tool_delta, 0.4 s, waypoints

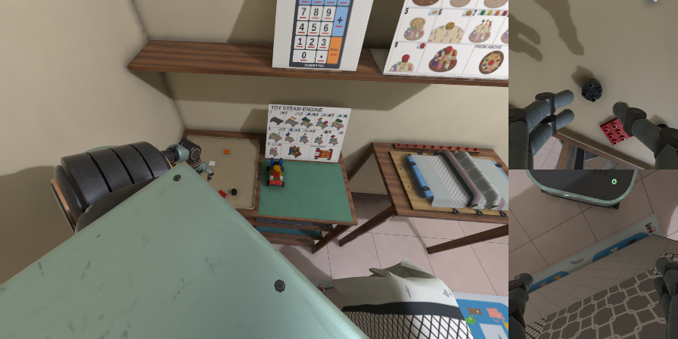R 275 997 -264, 0 100 0, 48 0 87, 126, tips 0 -75 146, 12 74 147, -12 74 147. L -255 804 477, 0 100 0, 93 0 36, 41, tips 0 30 146, 12 -28 146, -12 -28 146. Base. Head 44 56. Camera 1685, 0 83 56, 100 0 0

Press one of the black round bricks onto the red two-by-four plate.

R500500500t500500500i500500500m500500500 L499500512500500500499t500500500i500499500m500500500 B500500500 E499500
